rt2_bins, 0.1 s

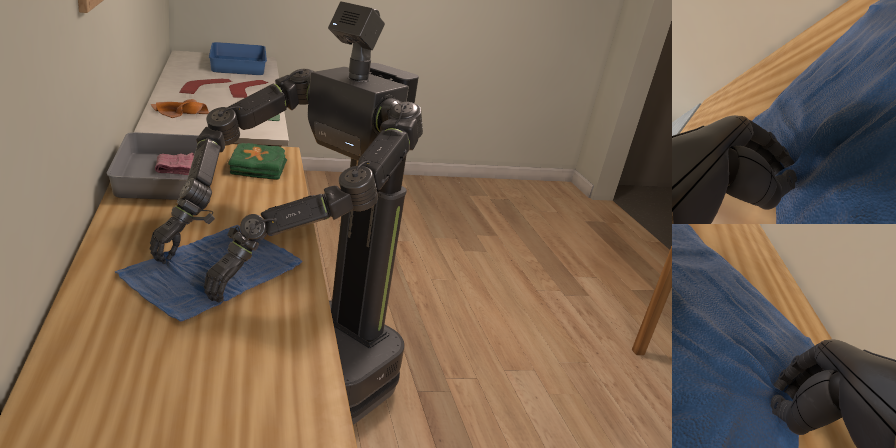R 685 -108 12, 6 0 -100, 100 -2 6, 4, tips 14 37 101, 18 53 104, 3 54 104, -11 52 102, -23 53 92. L 689 120 12, 6 0 -100, -100 3 -6, 1, tips 14 -38 100, 17 -52 104, 3 -53 103, -10 -51 102, -23 -53 92. Base. Camera 1579 1222 964, -69 -56 -46, -67 74 10

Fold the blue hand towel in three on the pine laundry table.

0 128 128 128 128 128 128 255 128 129 128 128 128 128 128 127 128 128 127 128 128 128 128 128 128 128 128 128 128 255 128 128 128 128 129 128 128 128 128 128 129 128 128 128 128 128 128 128
